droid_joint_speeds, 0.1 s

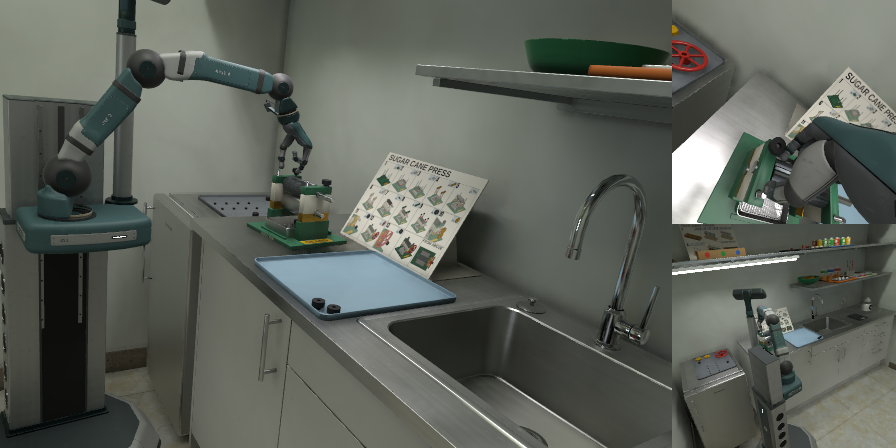R joints -75 26 71 60 0, 206 581 1106, -7 -24 -97, 26 93 -25, 22, tips 14 21 124, 14 72 125, 6 43 74. Torso joints 571. Base. Camera 1587 -316 1371, -76 60 -25, 59 80 12

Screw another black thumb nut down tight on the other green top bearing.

[-0.02, -0.04, 0.09, -0.04, -0.02, 0.82, 0.009, -0.010, 0.000, 0.000, 0.000, 0.000, 0.000, 0.000, 0.000, 0.000, 0.000, 0.000, 0.00]
